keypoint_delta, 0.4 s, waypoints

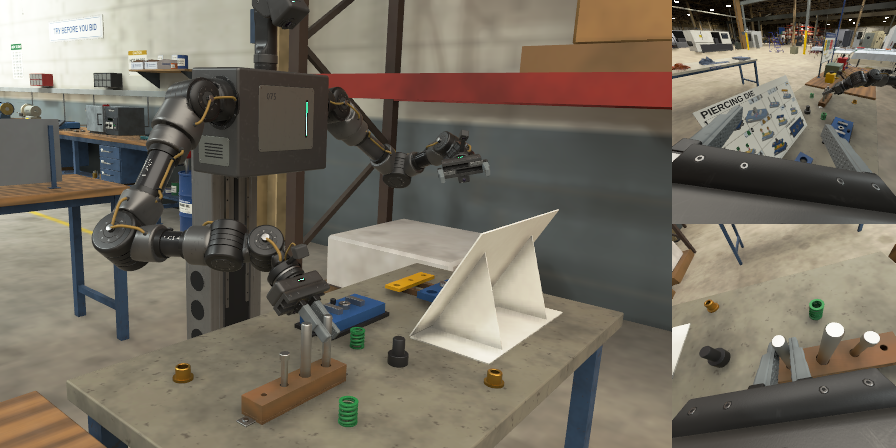R 1 408 982, 61 60 -52, -65 0 -76, 15. L 360 181 1571, -12 16 -98, -96 22 15, 110. Camera 506, 1 21 98, 100 -4 0

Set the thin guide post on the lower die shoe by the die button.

R500472500495499494505499507 L500500500500500500500500501
